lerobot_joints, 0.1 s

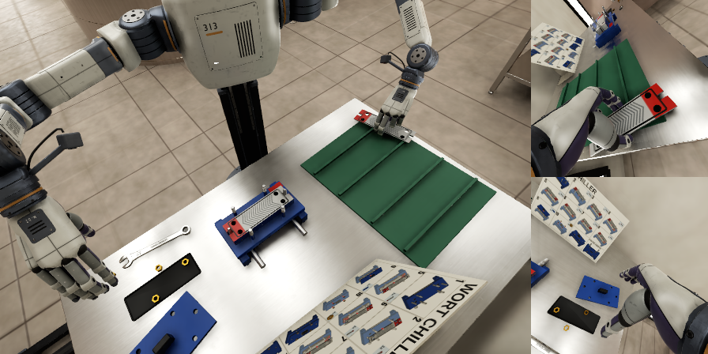R joints 86 61 -66 87 85 -73 3, 624 -349 293, 0 0 -100, 93 37 0, 96, tips 15 -12 123, 21 106 124, 4 106 125, -13 107 122, -28 104 102. L joints 87 111 -119 114 119 -42 -77, 288 441 24, 0 0 -100, -56 83 0, 56, tips 15 -11 125, 23 -82 125, 6 -82 126, -10 -40 66, -21 -39 60. Torso joints 745. Base. Camera 875 -59 745, -57 6 -82, 25 96 -10
{"right_j1.pos": 85.8, "right_j2.pos": 60.9, "right_j3.pos": -66.5, "right_j4.pos": 87.3, "right_j5.pos": 84.6, "right_j6.pos": -72.6, "right_j7.pos": 3.4, "right_grip.pos": 100, "right_thumb_x.pos": 15.0, "right_thumb_y.pos": -12.0, "right_thumb_z.pos": 123.1, "right_index_x.pos": 21.1, "right_index_y.pos": 105.6, "right_index_z.pos": 124.2, "right_middle_x.pos": 4.0, "right_middle_y.pos": 106.2, "right_middle_z.pos": 125.3, "right_ring_x.pos": -12.5, "right_ring_y.pos": 106.7, "right_ring_z.pos": 121.6, "right_little_x.pos": -28.1, "right_little_y.pos": 104.4, "right_little_z.pos": 102.2, "left_j1.pos": 86.5, "left_j2.pos": 110.8, "left_j3.pos": -119.2, "left_j4.pos": 114.3, "left_j5.pos": 119.2, "left_j6.pos": -42.2, "left_j7.pos": -76.8, "left_grip.pos": 58, "left_thumb_x.pos": 15.4, "left_thumb_y.pos": -11.2, "left_thumb_z.pos": 124.6, "left_index_x.pos": 23.5, "left_index_y.pos": -82.2, "left_index_z.pos": 125.2, "left_middle_x.pos": 6.1, "left_middle_y.pos": -81.9, "left_middle_z.pos": 125.5, "left_ring_x.pos": -9.8, "left_ring_y.pos": -40.1, "left_ring_z.pos": 65.8, "left_little_x.pos": -20.9, "left_little_y.pos": -39.5, "left_little_z.pos": 59.7, "t1.pos": 745.4, "forward.pos": 0.0, "left.pos": 0.0, "turn_left.pos": 0.0}

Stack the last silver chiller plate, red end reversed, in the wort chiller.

{"right_j1.pos": 85.8, "right_j2.pos": 60.9, "right_j3.pos": -66.5, "right_j4.pos": 87.3, "right_j5.pos": 84.6, "right_j6.pos": -72.6, "right_j7.pos": 3.4, "right_grip.pos": 100, "right_thumb_x.pos": 14.9, "right_thumb_y.pos": -11.9, "right_thumb_z.pos": 123.1, "right_index_x.pos": 21.1, "right_index_y.pos": 105.6, "right_index_z.pos": 124.3, "right_middle_x.pos": 3.9, "right_middle_y.pos": 106.2, "right_middle_z.pos": 125.3, "right_ring_x.pos": -12.6, "right_ring_y.pos": 106.7, "right_ring_z.pos": 121.6, "right_little_x.pos": -28.1, "right_little_y.pos": 104.3, "right_little_z.pos": 102.2, "left_j1.pos": 86.5, "left_j2.pos": 110.8, "left_j3.pos": -119.2, "left_j4.pos": 114.3, "left_j5.pos": 119.2, "left_j6.pos": -42.2, "left_j7.pos": -76.8, "left_grip.pos": 42, "left_thumb_x.pos": 15.4, "left_thumb_y.pos": -20.2, "left_thumb_z.pos": 123.6, "left_index_x.pos": 23.5, "left_index_y.pos": -79.7, "left_index_z.pos": 125.1, "left_middle_x.pos": 6.1, "left_middle_y.pos": -78.4, "left_middle_z.pos": 124.5, "left_ring_x.pos": -9.8, "left_ring_y.pos": -40.1, "left_ring_z.pos": 63.4, "left_little_x.pos": -20.9, "left_little_y.pos": -39.5, "left_little_z.pos": 57.8, "t1.pos": 745.4, "forward.pos": -0.1, "left.pos": 0.1, "turn_left.pos": 0.0}
